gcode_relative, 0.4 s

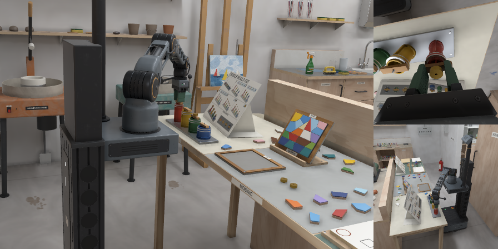R 437 472 986, 0 -1 -100, 0 100 -1, 35. Base. Camera -442 -1441 1426, 42 87 -27, 90 -42 5

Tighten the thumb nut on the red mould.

G91 G1 X0.0 Y0.5 Z0.2 A0.0 B0.5 C30.2 S0.0
